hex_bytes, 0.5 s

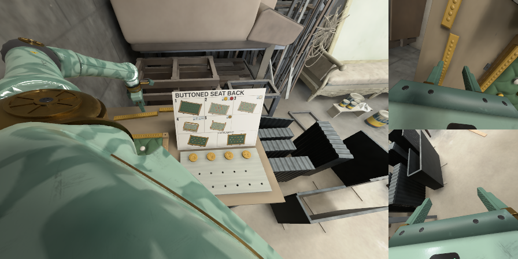R 398 823 -380, 71 68 22, 10 21 -97, 110. L -295 530 541, 0 100 0, 26 0 -96, 46. Base. Head 43 54. Camera 1478, 0 81 58, 100 0 0

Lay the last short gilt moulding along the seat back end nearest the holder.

8008008008008008000007DD76B8347F280290793F800800800800800
